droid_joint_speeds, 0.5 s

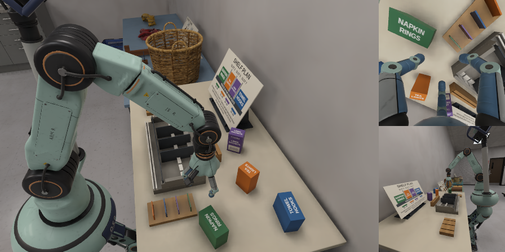R joints -4 14 114 -1 44 -110, 414 26 162, -1 0 -100, -40 91 0, 77, tips 0 -47 147, 41 23 147, -40 23 147. Torso joints 278. Base. Camera 362 -422 821, 2 75 -66, 100 -5 -3

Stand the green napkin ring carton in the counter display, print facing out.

[0.45, 0.20, -0.24, 0.09, 0.04, -0.65, 0.45, 0.000, 0.000, 0.000, 0.000, 0.000, 0.000, 0.000, 0.000, 0.000, 0.000, 0.000, 0.000, 0.000]
